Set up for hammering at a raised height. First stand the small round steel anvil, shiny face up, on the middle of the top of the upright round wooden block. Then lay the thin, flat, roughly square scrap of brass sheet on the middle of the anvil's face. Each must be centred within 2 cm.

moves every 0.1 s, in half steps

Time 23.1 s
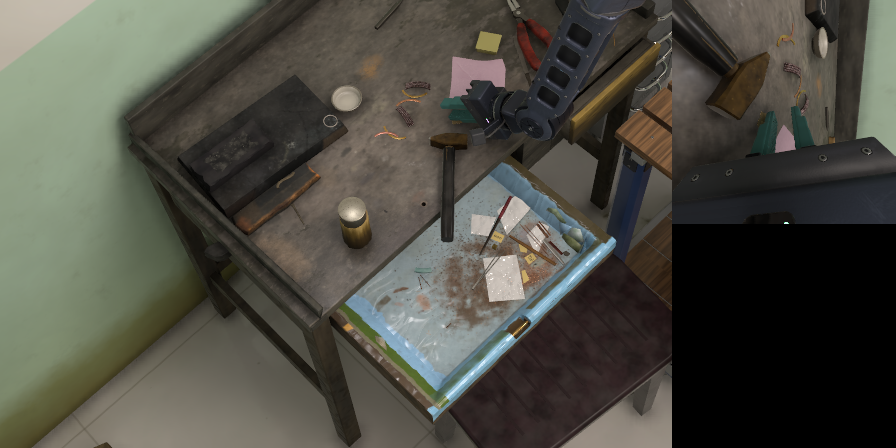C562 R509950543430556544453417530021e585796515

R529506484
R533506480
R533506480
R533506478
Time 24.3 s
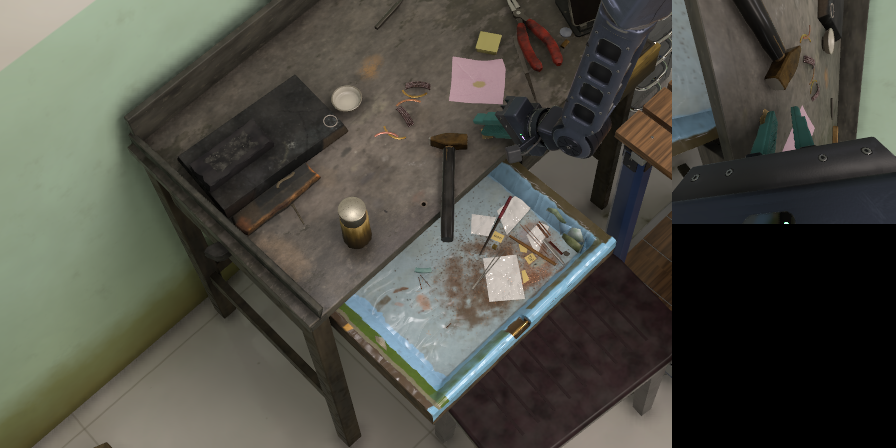C562 R524950533430556544453417530021e590794509

R530506476
R527506478
R529506478
R523506481
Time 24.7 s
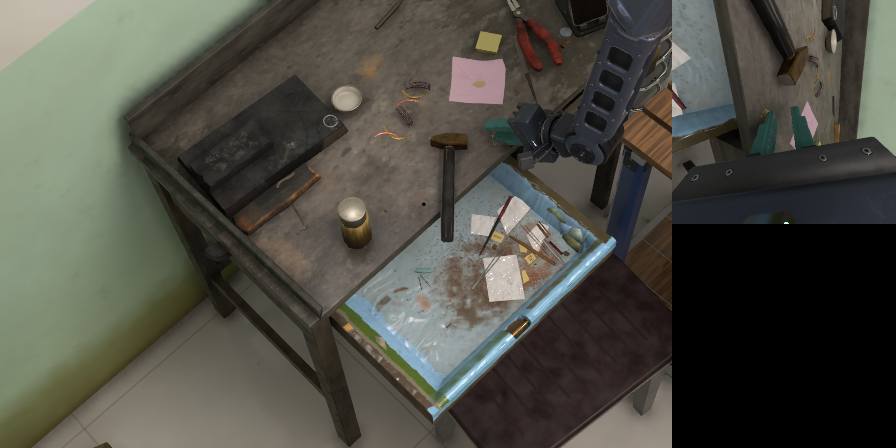C562 R529950529430556544453417530021e592793506

R517506485
R511506491
R508506493
hold
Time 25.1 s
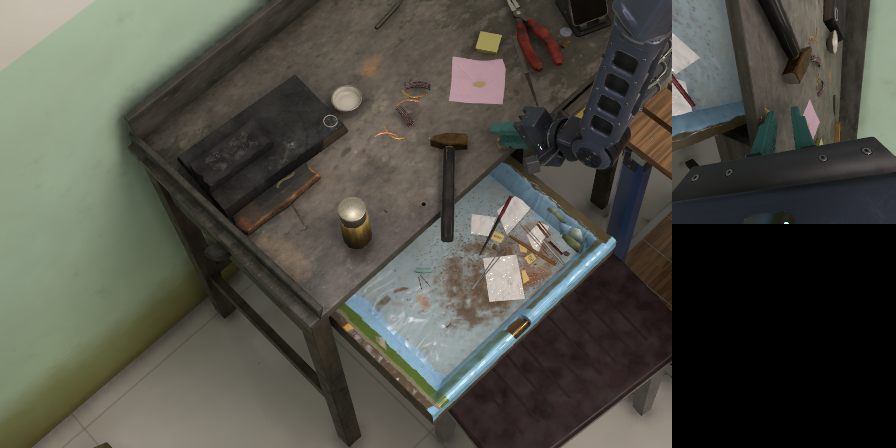C562 R531950527430556544453417530021e593793505

hold
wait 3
R508506493
R511506489
R513504487
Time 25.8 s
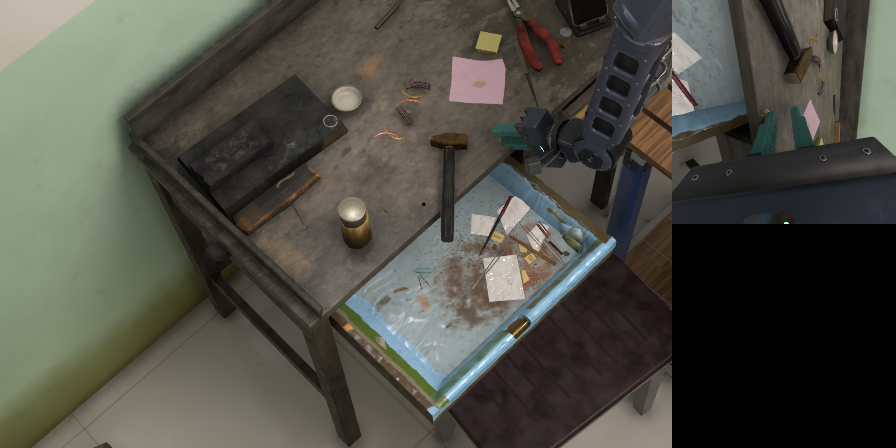C562 R532950526430556544453417530020e593793505

R511506489
R506506492
R504504494
R504496496
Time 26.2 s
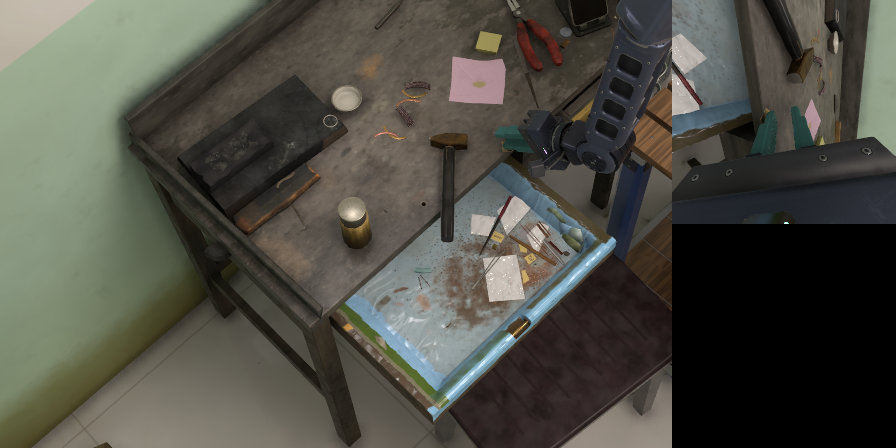C562 R533950525430556544453417530021e594793504

R504490496500500500500
R508484493506504506500
R513482485511508515500
R517488477519512521500
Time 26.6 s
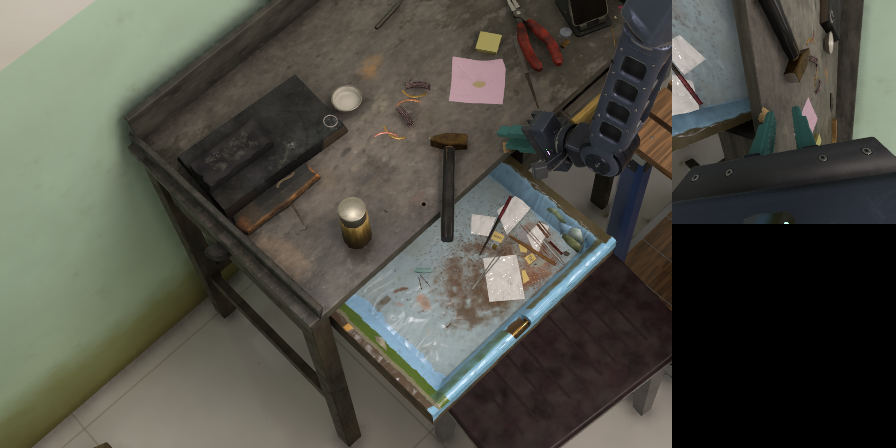C562 R534947524429552547456415529023e595793501

R519496477522514525500
R521502477526516530500
R521504479526516530500
R519508479526516530500
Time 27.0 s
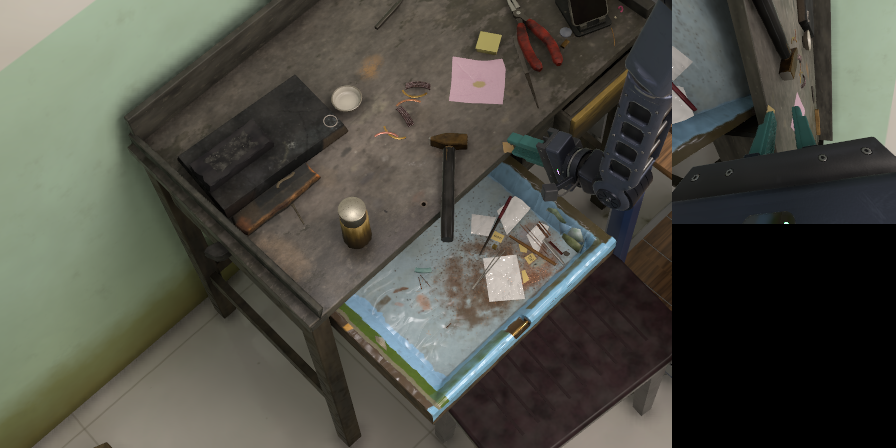C562 R538947520427532560474405519023e594804487

R517514483526518530500e488592407
R511524489526518532500
R504530496524516530500
R494530508519512523500
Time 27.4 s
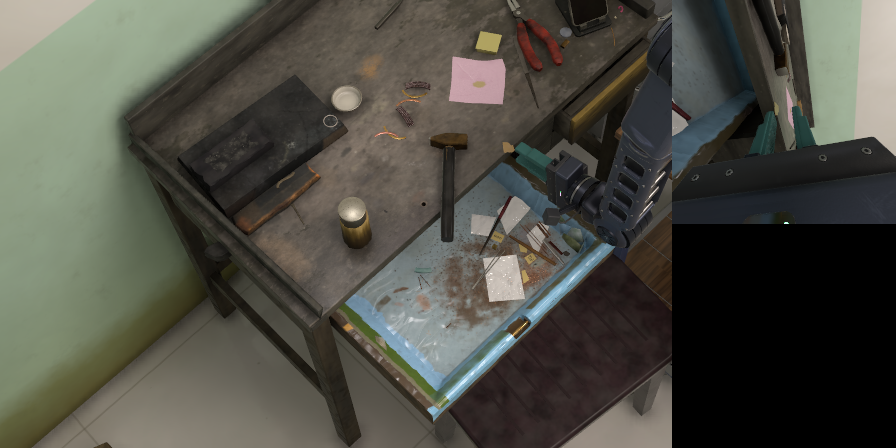C562 R540951518430508571493400505023e591821471

R483522519511508515500
R481514523506504506500
R483506519
hold
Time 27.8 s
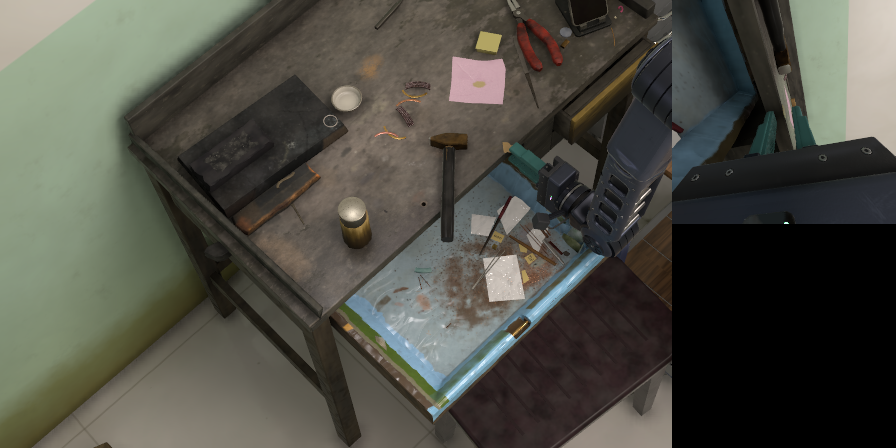C562 R537954521432500574500400500023e587829469

hold
hold
R500498500500500500477
hold
hold
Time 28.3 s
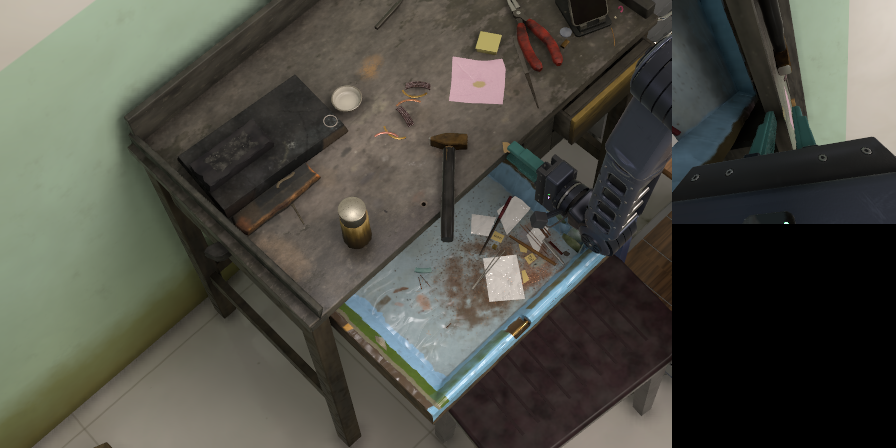C562 R536954521432500574500400500018e587829469

hold
hold
hold
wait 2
R500482500
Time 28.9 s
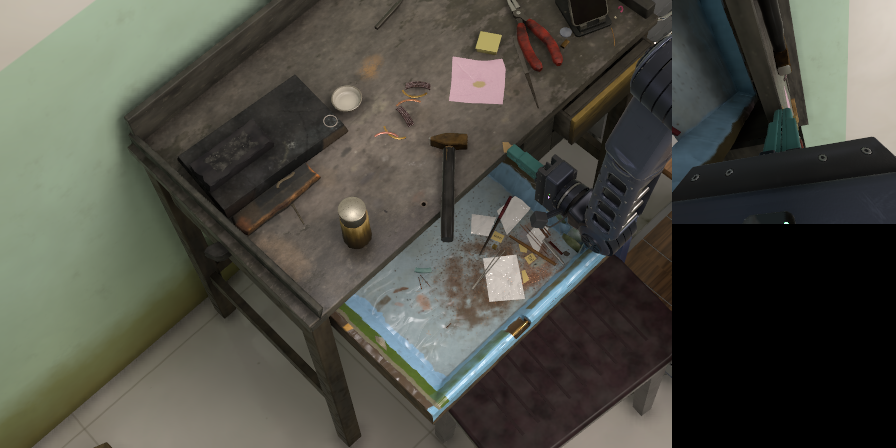C562 R536954521432500574500400500000e587829469

R500460500
R500432500500498498500
R498412500498494496500
R496394498495488490500
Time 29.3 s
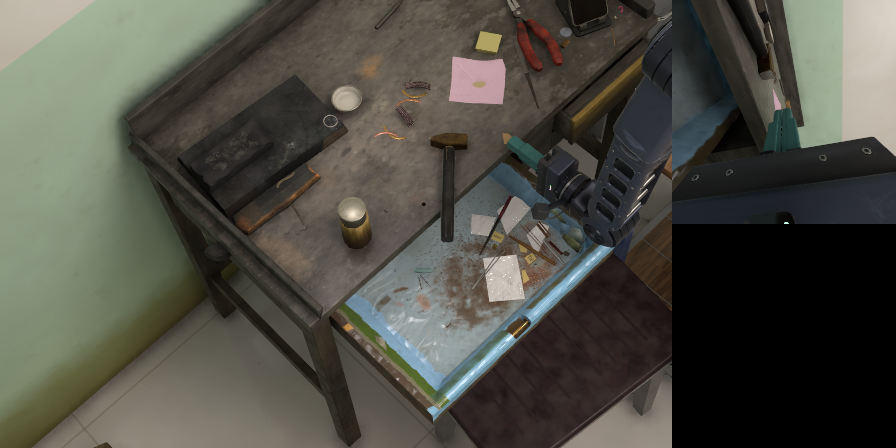C562 R536944521431501573499400500000e591819473

R492384495493482484500
R483384487489476479500
R469390480489472477500e590358598
R448406469488468475500e582380595
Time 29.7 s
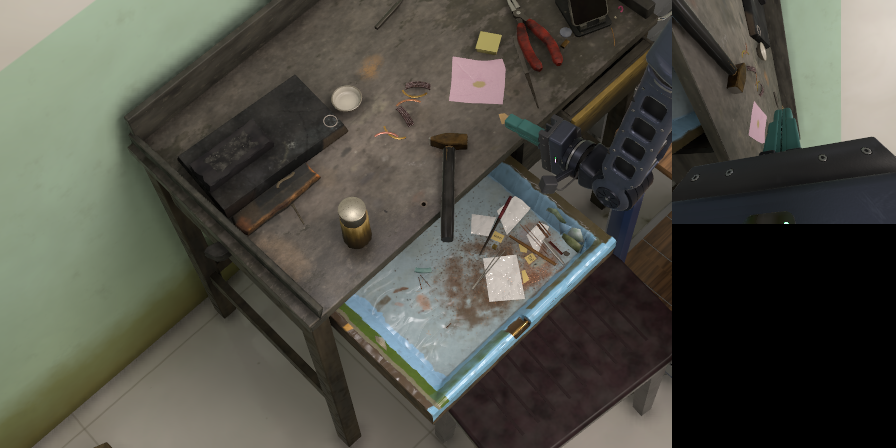C562 R533923519423514562487401505000e605793488

R431426457488468473500
R417452449488468473500
R410474442488468473500
R406494442488468473500
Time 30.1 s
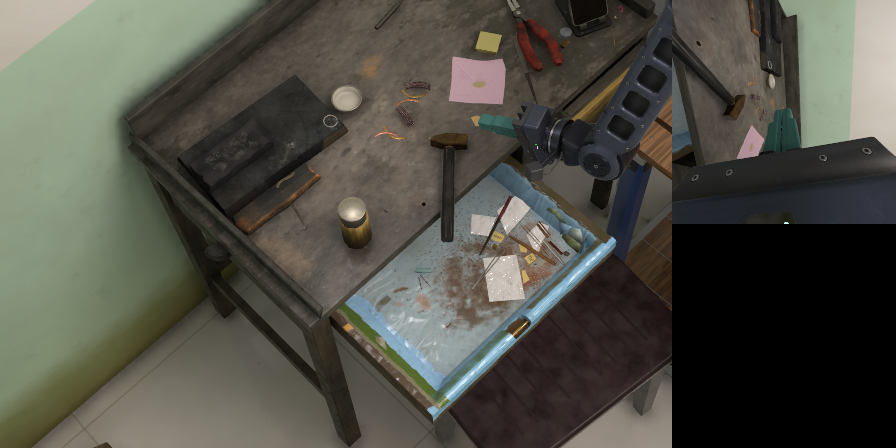C562 R520913511416531545469405508000e614779502

R404504440488468473500
R402510440486468473500
R400512437486468473500e476504525
R398512435486468473500
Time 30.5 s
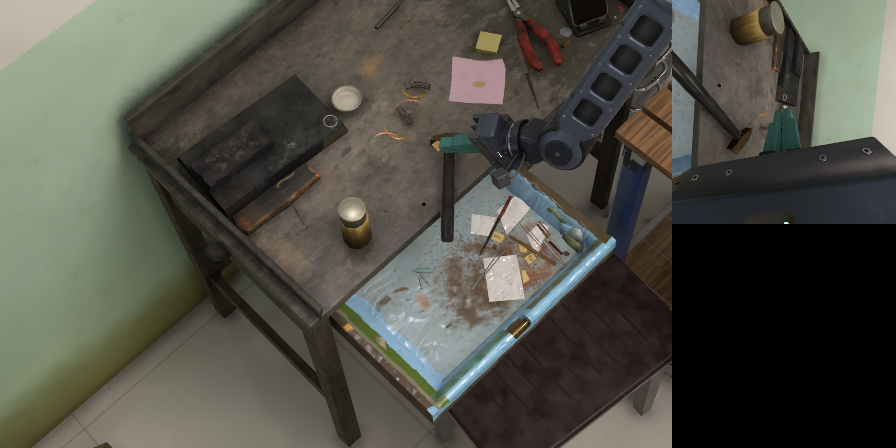C562 R502914500416548526452412507000e611778509

R394512431488468473500
R392512433488470475500
R394514433489474479500
R404510442491482485500
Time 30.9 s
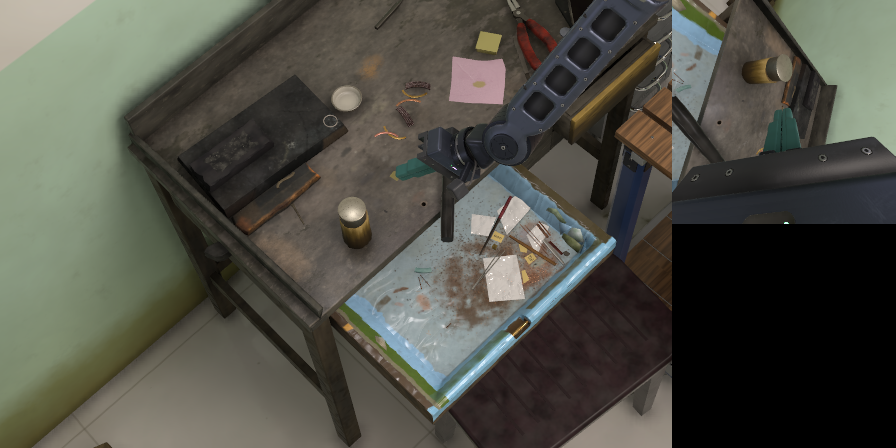C562 R483916488421561507439421503000e604782510

R419508451
R440504464e476532464
R459504475e486524469
R479502487
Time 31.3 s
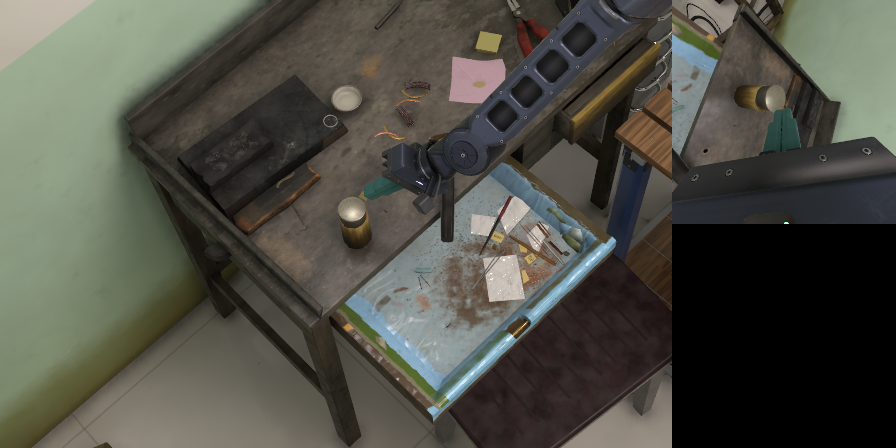C562 R471917480423564503436423502000e599788505

R490502497500500500500
R496500498
hold
hold
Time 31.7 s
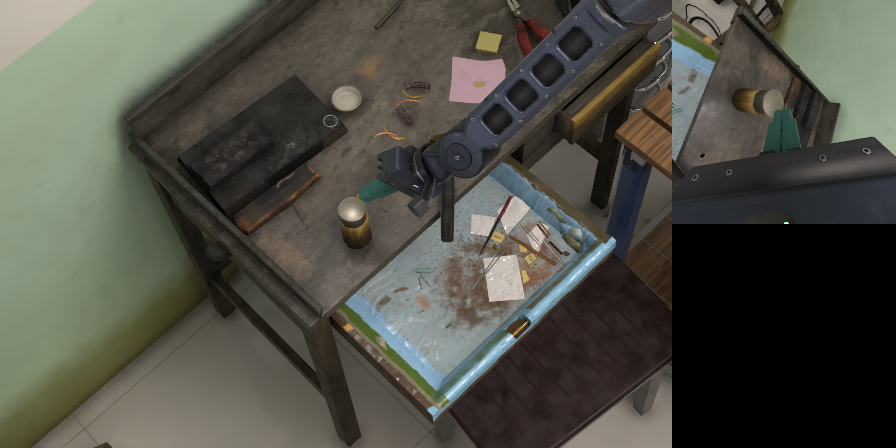C562 R470917480424564503436423502000e598789504

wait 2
R492506499
R486512497
R480520497
R482524497
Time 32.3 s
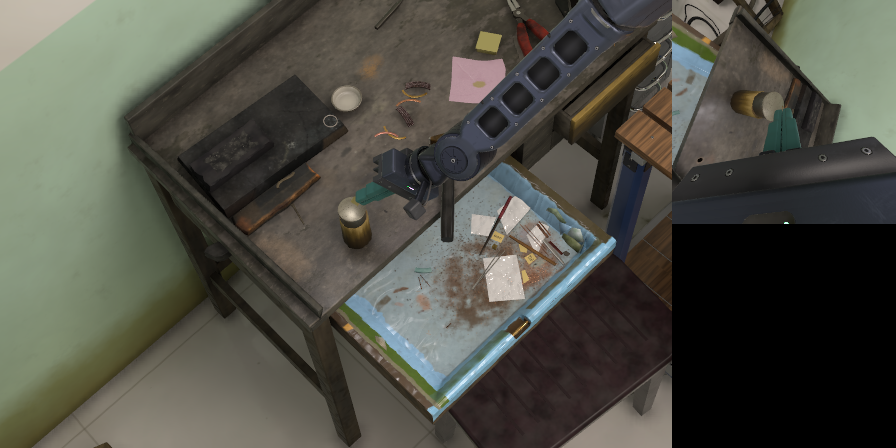C562 R468919479423564503436423502000e597791503

R486524499
R490520499
R496516502
R498512500
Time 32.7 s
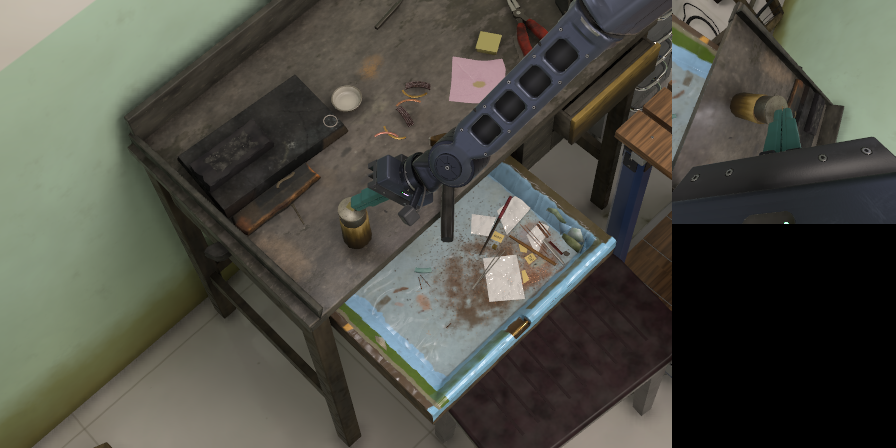C562 R466923479424564503436423502000e593794503

hold
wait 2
R500500500500500500513
hold
hold
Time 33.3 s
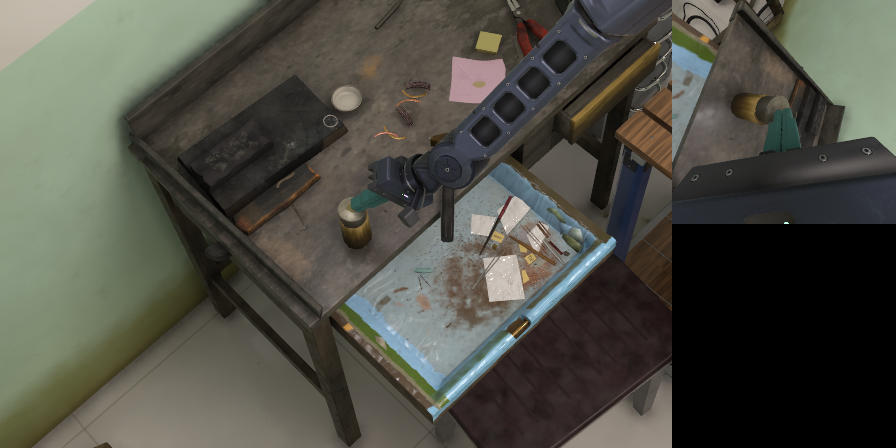C562 R466924479423564503436423502000e593794503

hold
hold
hold
R502498500
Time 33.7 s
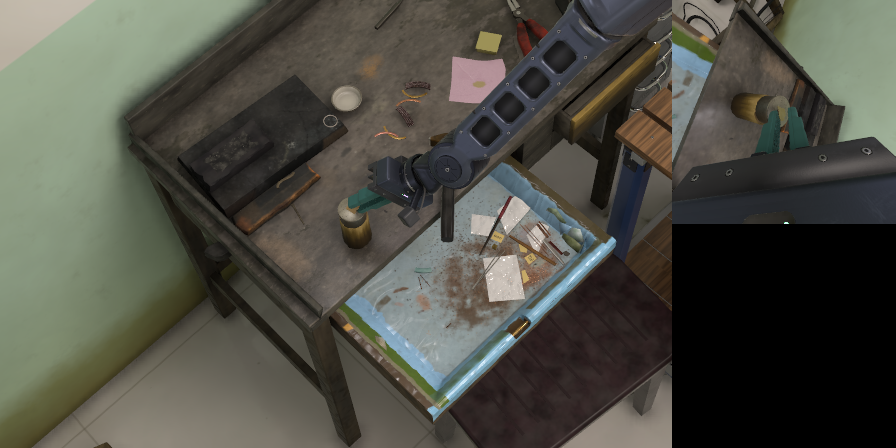C562 R466924479423564503436423502013e593795503

R506498500
R512498499
R520500499
R528500500
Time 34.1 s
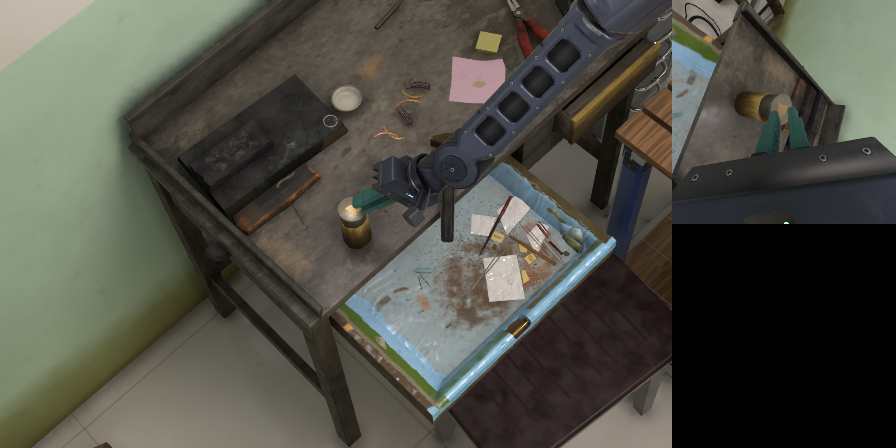C562 R468923479423564503436423502013e594794504

R538496500
R548490499500500502539
R560472496500500504500
R570460496500500506540
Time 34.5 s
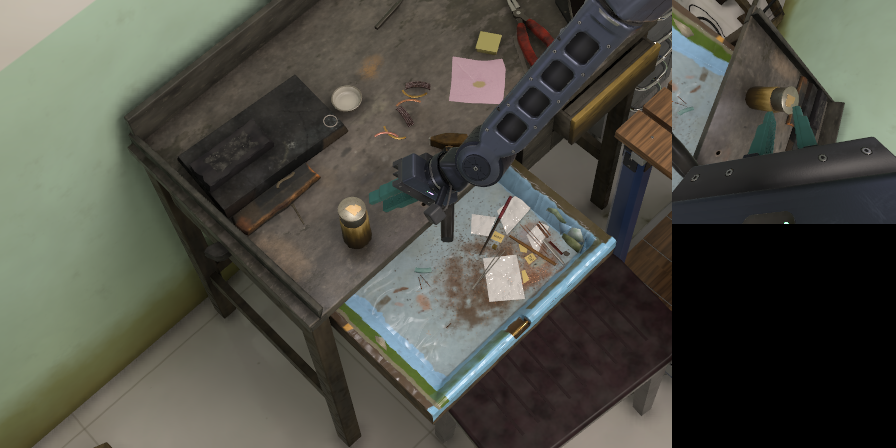C562 R478921479422563502437422502036e597789506

R574444499501500508540
R574436499501500508540
R566436496499500508540
R556442498500500506524
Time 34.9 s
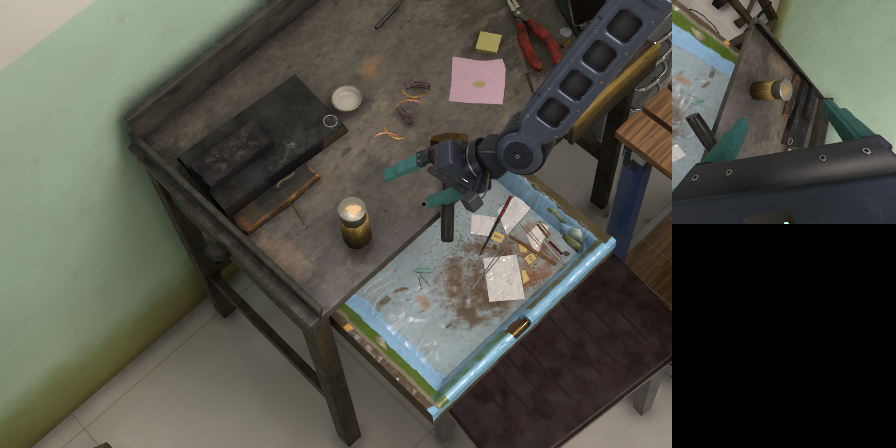C562 R490910478419559502441419502109e609779510

R542458499500500504500
R530468500
R516484499
hold
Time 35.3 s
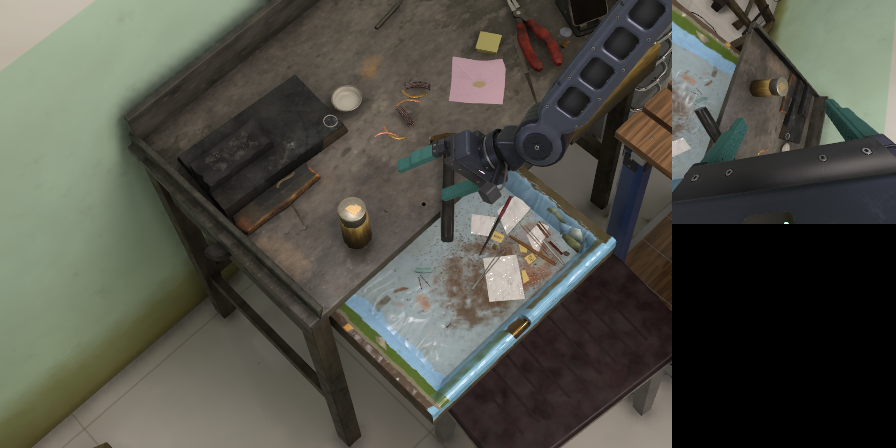C562 R495904478418558502442418502109e616775513

hold
R500500500
hold
hold
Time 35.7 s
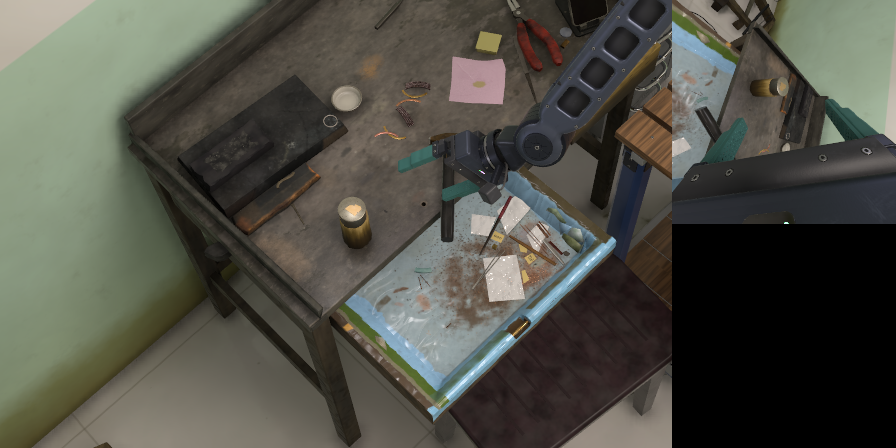C562 R495904478418558502442418502109e616774513

hold
hold
hold
hold
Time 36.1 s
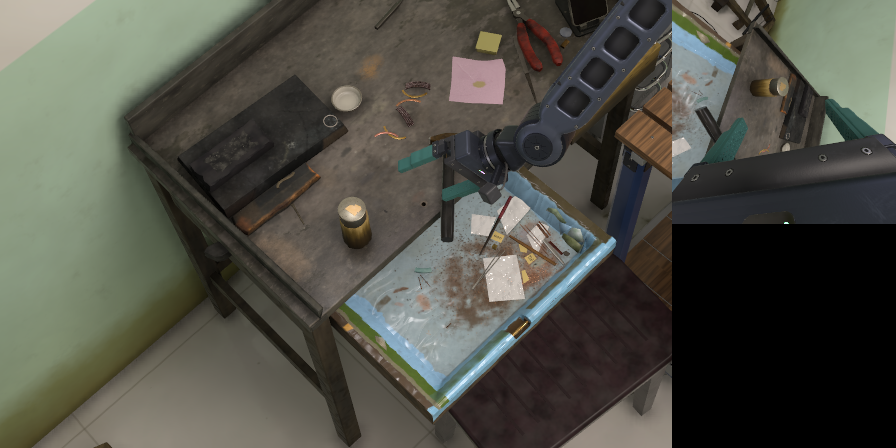C562 R495904478418558502442418502109e616774513

done
